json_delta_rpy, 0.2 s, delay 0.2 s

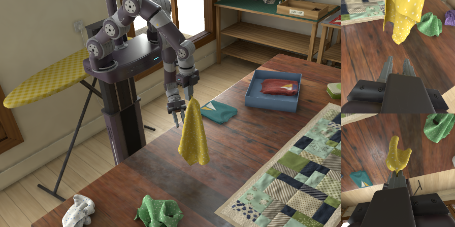R 499 -77 428, 1 0 -100, -8 -100 0, 3. L 365 -5 177, 66 -42 -62, -54 -84 0, 29. Base. Camera 1366 -1011 1214, -60 57 -56, 72 69 -9

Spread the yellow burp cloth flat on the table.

{"right": {"position": {"x": 0.4, "y": 0.2, "z": -0.1}, "grip": 0.00}, "left": {"position": {"x": 25.8, "y": 0.5, "z": -11.9}, "rotation": {"roll": -1.8, "pitch": -2.7, "yaw": 2.1}}}
